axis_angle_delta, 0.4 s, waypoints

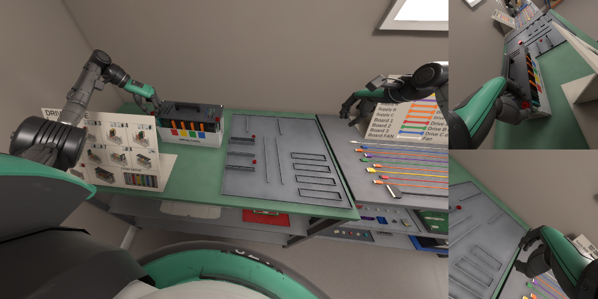R 610 -274 236, 0 -1 -100, 96 27 -1, 28, tips 15 25 124, 24 68 125, 7 68 125, -10 40 66, -21 39 60. L 514 476 183, 0 1 -100, -41 91 1, 14, tips 14 -31 125, 24 -60 126, 7 -60 126, -9 -40 57, -22 -42 51. Base. Head 17 49. Camera 86 22 572, 61 19 -77, 28 -96 -1

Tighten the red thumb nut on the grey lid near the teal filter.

right position: 0.0 0.0 0.0; thumb: 0.0 0.0 0.0; index: 0.0 -0.1 0.0; middle: 0.0 0.0 0.0; ring: 0.0 0.0 0.0; little: 0.0 0.0 0.0
left position: 0.2 -0.1 0.2; rotation: 0.00 -0.01 1.00 44.5; gripper: 2.5; thumb: 0.1 0.5 0.0; index: 0.0 -0.6 0.0; middle: 0.0 -0.6 0.0; ring: 0.0 0.0 0.4; little: 0.0 0.2 0.5
base: 0.0 0.0 0.0
head: 0.0 -0.1
